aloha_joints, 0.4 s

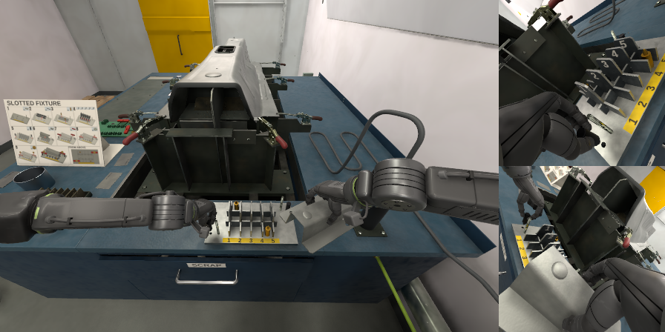R joints 117 68 -120 136 68 -51 46, 428 -180 937, 0 0 -100, 86 50 0, 48, tips 13 9 104, 19 70 105, 5 70 105, -8 36 47, -18 35 42. L joints 89 51 -111 125 38 -55 73, 466 123 827, 0 -1 -100, -94 35 -1, 8, tips 12 -28 104, 19 -47 105, 6 -50 105, -9 -36 47, -18 -35 43. Torso joints 653. Base. Head 0 40. Camera 139 -1 1333, 76 0 -65, 0 -100 0
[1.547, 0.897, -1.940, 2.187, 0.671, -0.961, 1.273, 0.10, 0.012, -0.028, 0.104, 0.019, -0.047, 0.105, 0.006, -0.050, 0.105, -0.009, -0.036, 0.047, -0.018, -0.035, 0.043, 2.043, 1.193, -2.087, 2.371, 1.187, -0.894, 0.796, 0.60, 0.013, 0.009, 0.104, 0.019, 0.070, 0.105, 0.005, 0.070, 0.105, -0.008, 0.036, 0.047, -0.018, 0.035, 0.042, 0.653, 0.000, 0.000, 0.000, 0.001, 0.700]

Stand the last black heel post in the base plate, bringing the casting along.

[1.513, 0.894, -1.944, 2.171, 0.629, -0.947, 1.285, 0.00, 0.014, -0.045, 0.098, 0.018, -0.040, 0.102, 0.005, -0.040, 0.100, -0.009, -0.035, 0.047, -0.018, -0.035, 0.043, 2.048, 1.194, -2.084, 2.373, 1.194, -0.898, 0.795, 0.42, 0.017, 0.055, 0.086, 0.018, 0.046, 0.100, 0.005, 0.046, 0.098, -0.008, 0.036, 0.047, -0.018, 0.035, 0.043, 0.653, 0.000, 0.000, 0.000, 0.003, 0.699]
